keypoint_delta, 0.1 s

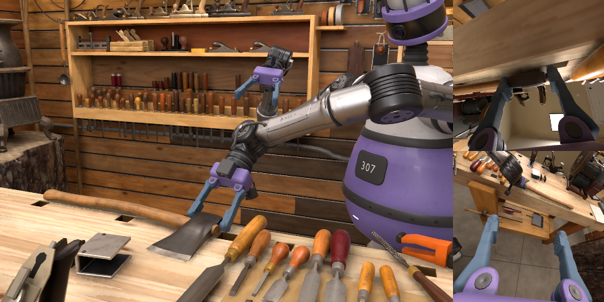R 86 147 1245, -40 51 -77, -91 -11 40, 100. L -36 349 835, -44 67 -60, 85 8 -52, 65. Camera 373, 0 24 97, 100 0 0

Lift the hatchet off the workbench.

R500500500 L502500499494500506508500496
